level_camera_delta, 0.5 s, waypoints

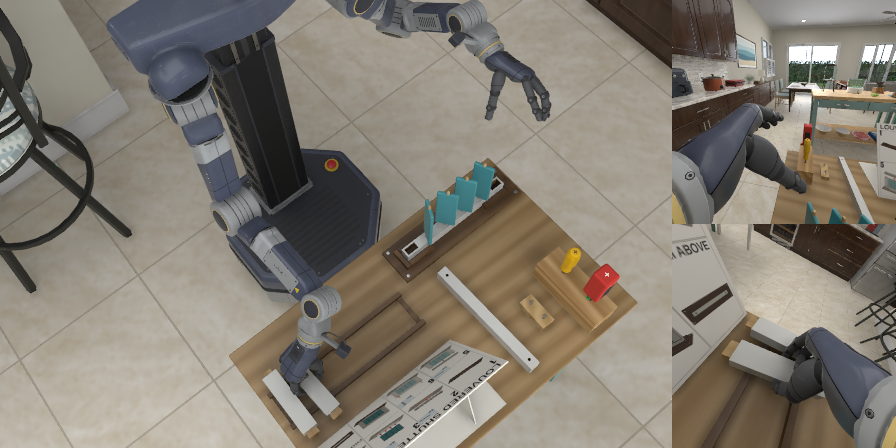R -198 1746 392, 17 96 -21, -77 0 -64, 20, tips 14 23 124, 16 72 125, 6 44 66, -9 40 59, -21 40 53. L 270 1416 886, 3 63 -78, -83 44 33, 96, tips 15 12 123, 21 -106 124, 4 -106 125, -13 -107 122, -28 -104 102. Base. Camera 1779, -7 91 41, 100 8 0

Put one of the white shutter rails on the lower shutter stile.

R510450510496487504485t503516496i500485496m500501496r499501498l500501499 L500500500t500500500i500500500m500500500 B500500500
